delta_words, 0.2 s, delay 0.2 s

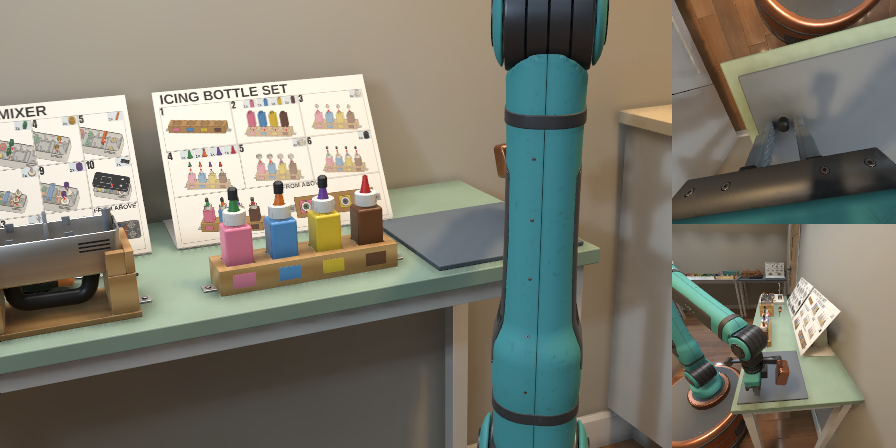R 345 474 1441, 0 100 0, -94 0 -35, 28. Camera 506, -1 31 95, 100 4 0

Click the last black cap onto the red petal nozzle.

R down 5 tipaway 0 close 28
